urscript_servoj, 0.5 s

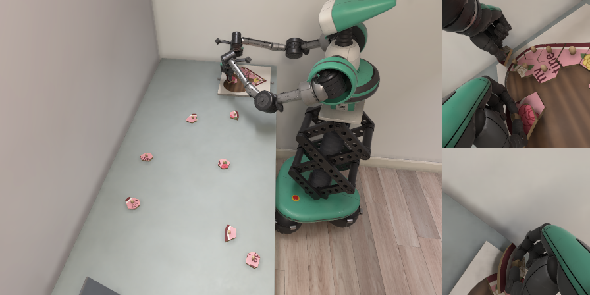R joints 64 14 -41 66 4 -109 91, 640 -220 869, 1 1 -100, 31 -95 0, 1, tips 18 34 106, 19 57 108, 7 44 66, -10 42 59, -22 41 54. L joints 63 7 -44 68 58 -73 -29, 593 -52 866, 0 -2 -100, -40 92 -2, 1, tips 18 -34 106, 18 -57 108, 7 -44 67, -10 -42 59, -21 -40 54. Torso joints 226. Base. Camera 23 1481 1942, 27 -66 -70, -92 -38 0
servoj([1.1232, 0.2423, -0.7212, 1.1447, 0.0689, -1.8983, 1.5875]) # right
rq_move(252) # right
set_thumb([0.018, 0.034, 0.106]) # right
set_index([0.019, 0.057, 0.108]) # right
set_middle([0.007, 0.044, 0.066]) # right
set_ring([-0.010, 0.042, 0.059]) # right
set_little([-0.022, 0.041, 0.054]) # right
servoj([1.0945, 0.1211, -0.7678, 1.1861, 1.0120, -1.2710, -0.4985]) # left
rq_move(252) # left
set_thumb([0.018, -0.034, 0.106]) # left
set_index([0.018, -0.057, 0.108]) # left
set_middle([0.007, -0.044, 0.067]) # left
set_ring([-0.010, -0.042, 0.059]) # left
set_little([-0.021, -0.040, 0.054]) # left
set_torso([0.226])
set_base([0.000, 0.000, 0.0000])

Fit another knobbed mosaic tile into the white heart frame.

servoj([1.1228, 0.2433, -0.7211, 1.1455, 0.0688, -1.8981, 1.5875]) # right
rq_move(255) # right
set_thumb([0.018, 0.037, 0.105]) # right
set_index([0.019, 0.054, 0.107]) # right
set_middle([0.007, 0.044, 0.067]) # right
set_ring([-0.010, 0.041, 0.059]) # right
set_little([-0.021, 0.041, 0.054]) # right
servoj([1.0696, 0.1600, -0.7475, 1.1798, 1.0485, -1.2523, -0.6022]) # left
rq_move(255) # left
set_thumb([0.018, -0.036, 0.105]) # left
set_index([0.019, -0.053, 0.106]) # left
set_ring([-0.011, -0.041, 0.059]) # left
